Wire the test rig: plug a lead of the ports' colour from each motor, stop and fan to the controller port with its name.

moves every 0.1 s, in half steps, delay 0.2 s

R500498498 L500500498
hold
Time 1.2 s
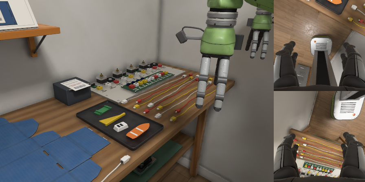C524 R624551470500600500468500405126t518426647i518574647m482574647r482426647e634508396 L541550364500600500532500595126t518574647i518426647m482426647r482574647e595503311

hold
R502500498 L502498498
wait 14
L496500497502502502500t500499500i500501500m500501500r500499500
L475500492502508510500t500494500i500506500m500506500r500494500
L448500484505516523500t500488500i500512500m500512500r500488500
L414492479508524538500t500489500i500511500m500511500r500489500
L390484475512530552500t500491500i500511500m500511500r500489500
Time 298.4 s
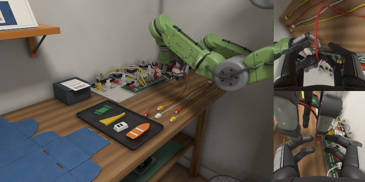C524 R537583489420554474445451568027t518478630i518521631m482520630r482479630e649561460 L539576479530582549421550465048t518531647i518467647m482491643r482507643e572551397

hold
R504496501
R516488504
R533482507502498498500
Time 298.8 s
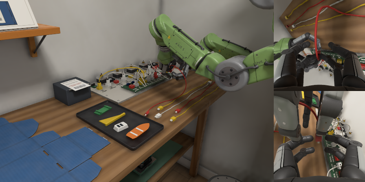C524 R537583489420554474445451568027t518478630i518521631m482521630r482479630e649561460 L539576479530582549421550465048t518531647i518467647m482491643r482507643e572551397

R558478505505490495500
R573482499508478489500 L500496500500496498500
R577500485513464482500 L493488505497488495500
R572516477517454478500 L486478512491478493500
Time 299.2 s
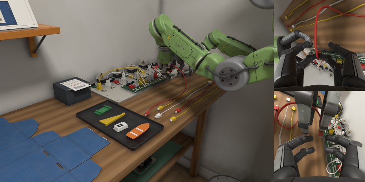C524 R548579490424558470438452562027t518478630i518521631m482521630r482479630e651559458 L539576479530581550422551464048t518531647i518467647m482491643r482507643e572551397

R571522472520450477500 L479466521485464490500
R570522476520450477500 L474458526484454485500
R567520486522450477500 L475458529482450485500
R563518496523450479500 L481462533482450485500
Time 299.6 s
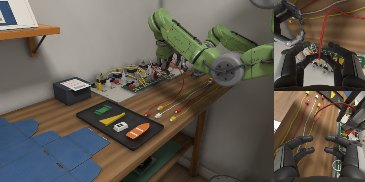C524 R563583484446573457416457532027t518478630i518521631m482521630r482479630e650556458 L534570483525584549437552443048t518531647i518467647m482491643r482507643e568546401

R560514507527450484500 L488472539482450485500e480476535
R556510517528450486500 L495480544482450483500
R551508526530450488500 L504490551482450483500
R545506533529450492500 L512496554484450485500
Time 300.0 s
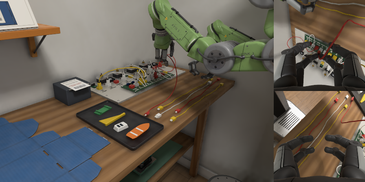C524 R575586485468584457407464498027t518478630i518521631m482521630r482479630e649553460 L531564490519587545464549420048t518531647i518467647m482491643r482507643e565541407

R539502538531450495500e495478505 L516500557484450485500e499492522
R530498539531452499500 L517502559482450485500
R520494540530452503500 L517504561482450485500
R511492544530450505500 L519506562482450485500
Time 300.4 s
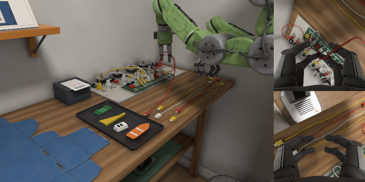C524 R585587494487595470415474454027t518478630i518521631m482521630r482479630e647548461 L534564504513592538505538408048t518531647i518467647m482491643r482507643e563535418

R501488545529452507500 L519504560484450483500
R491484545529452510500 L519504560484450483500
R485482546528452514500 L517506559482450485500
R485482542526456514500 L515508559482450485500
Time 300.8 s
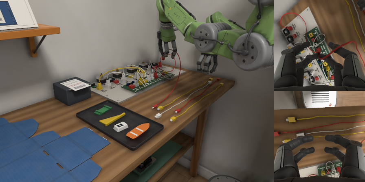C524 R586586503490598485435482426027t518478630i518521631m482521630r482479630e646550462 L537565515512594531538525411048t518531647i518467647m482491643r482507643e562530427

R489486535521464509500 L517514559484450483500
R492490523515476506500 L516528553486456486500e491484557
R496494512508488503500 L511558534491470491500
L506574515497484495500
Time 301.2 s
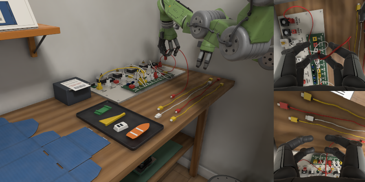C524 R583583512484599498462492408027t518478630i518521631m482521630r482479630e642556466 L541569529513597521572505430048t518531647i518467647m482491643r482507643e560520444

L502556502500494498500
L498530498
L499512496
hold
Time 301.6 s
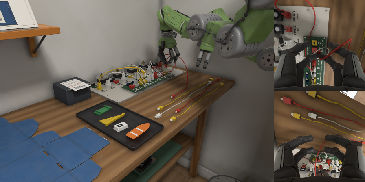C524 R583582513484599499464493407027t518478630i518521631m482521630r482479630e642557466 L542581531514597520577502436048t518531647i518467647m482491643r482507643e560524446

R500500498
L500498498
hold
hold
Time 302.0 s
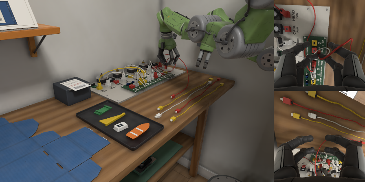C524 R583583513484599499464493407027t518478630i518521631m482521630r482479630e642557466 L542582531514597521577503436048t518531647i518467647m482491643r482507643e560525446

R501498496 L501498496
hold
hold
L498500500
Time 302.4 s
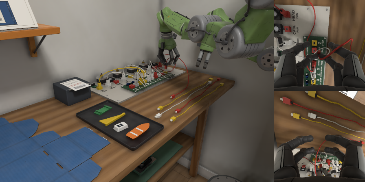C524 R583583513484599499464493407027t518478630i518521631m482521630r482479630e642557466 L542581531514597521577503436048t518531647i518467647m482491643r482507643e560525446

L493504505500500502500
L490508511
L487510516497500504500
L485512518
L487512516499500504500
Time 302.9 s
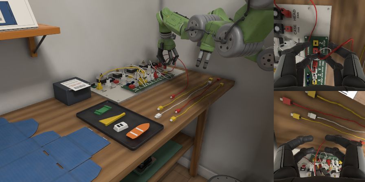C524 R583583513484599499464493407027t518478630i518521631m482521630r482479630e642557466 L540583533513597520577503436048t518531647i518467647m482491643r482507643e558524449

L491510507
L494506497
L496500487
L499500480
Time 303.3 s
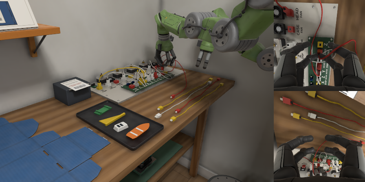C524 R583583513484599499464493407027t518478630i518521631m482521630r482479630e642557466 L537586536511598519576504436048t518531647i518467647m482491643r482507643e557523452

L501500478
L503500480
L502500484
L502500486
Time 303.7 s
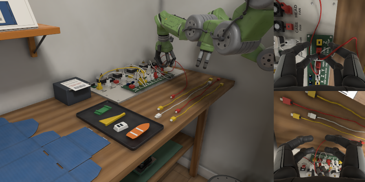C524 R583583513484599499464493407027t518478630i518521631m482521630r482479630e642557466 L537586533511597519577504436048t518531647i518467647m482491643r482507643e558525448

hold
hold
L499498504
L498498510
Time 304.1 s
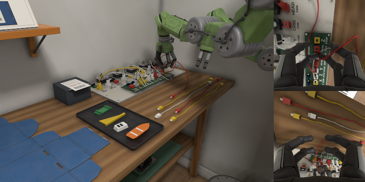C524 R583583513484599499464493407027t518478630i518521631m482521630r482479630e642557466 L537586531511598519577504436048t518531647i518467647m482491643r482507643e558526447

L498498512
L500500510
L501498506
hold
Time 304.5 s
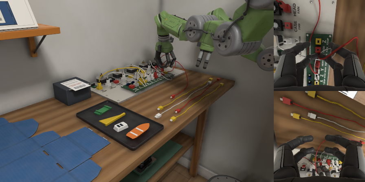C524 R583583513484599499464493407027t518478630i518521631m482521630r482479630e642557466 L537586533511598519577504436048t518531647i518467647m482491643r482507643e558524449

L500498498
hold
L500498498
hold
L500498498500502500500
L502498500498504502500
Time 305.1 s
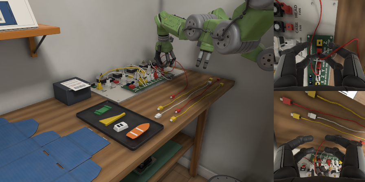C524 R583583513484599499464493407027t518478630i518521631m482521630r482479630e642557466 L537586534511598519577504436048t518531647i518467647m482491643r482507643e558524450

L504498501497504504500
L502498500
L500502498
L499504496
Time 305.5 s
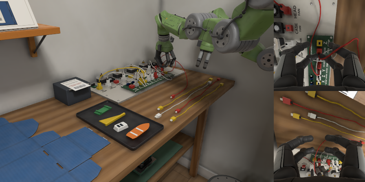C524 R583583513484599499464493407027t518478630i518521631m482521630r482479630e642557466 L538586535510598517575504434048t518531647i518467647m482491643r482507643e558523451

L499504496
L499502496
hold
R498500498
